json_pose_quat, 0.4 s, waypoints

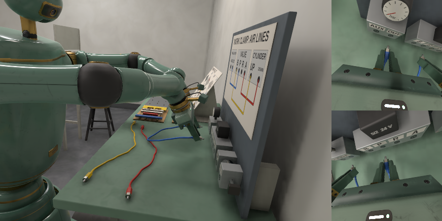R 676 13 73, 52 10 -85, -11 -98 -18, 14. L 690 138 69, 49 -21 -85, -11 -98 18, 14. Base. Camera 557 -655 368, 0 95 -30, 100 2 7
{"right": {"position": [0.676, 0.013, 0.073], "rotation": [0.074, -0.959, 0.077, -0.264], "gripper": 0.014}, "left": {"position": [0.690, 0.138, 0.069], "rotation": [0.102, 0.961, -0.030, 0.256], "gripper": 0.014}, "base": [0.000, 0.000, 0.000]}

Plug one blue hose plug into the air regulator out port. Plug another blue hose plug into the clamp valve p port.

{"right": {"position": [0.705, 0.012, 0.069], "rotation": [0.076, -0.958, 0.064, -0.269], "gripper": 0.000}, "left": {"position": [0.718, 0.135, 0.069], "rotation": [0.101, 0.961, -0.039, 0.253], "gripper": 0.000}}
